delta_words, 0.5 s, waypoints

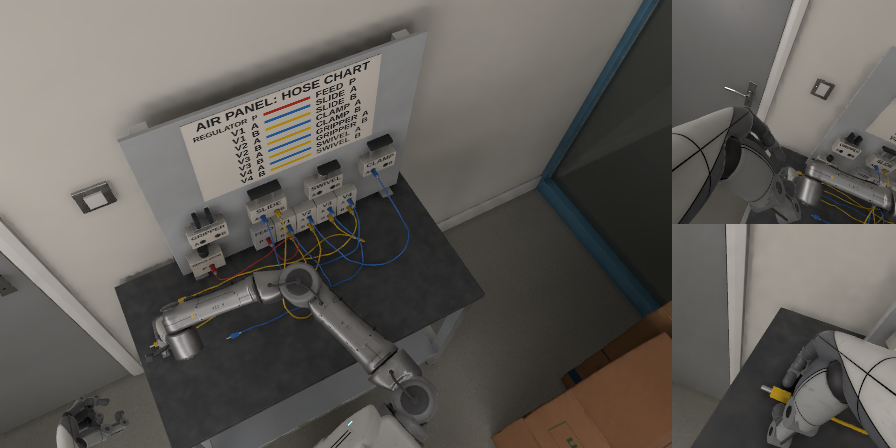R -468 1595 519, -29 94 -16, -42 2 91, 12, tips 16 30 122, 18 71 123, 7 47 80, -11 43 71. L -407 1150 244, 50 59 64, 82 -8 -57, 13, tips 16 -30 122, 18 -72 123, 7 -47 80, -11 -43 71. Base. Camera 1598, 2 87 50, 100 -2 0

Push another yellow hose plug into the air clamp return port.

R down 3 tipaway 0 close 8t501506500i500495500m500500500r500500500 L left 1 close 1t500500500m500500500r500499499 B500500500
